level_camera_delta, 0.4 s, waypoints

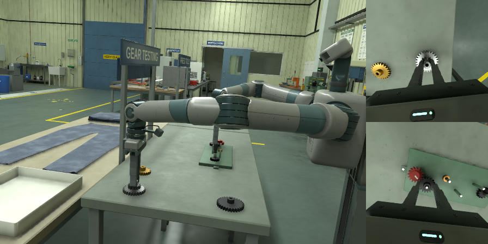R 213 414 1589, 0 100 0, -7 0 -100, 44. L -148 431 992, 0 100 0, -10 0 -99, 25. Base. Camera 471, 1 20 98, 100 -7 0

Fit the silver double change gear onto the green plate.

R499486500500499500500 L503485504500500500475 B500499500
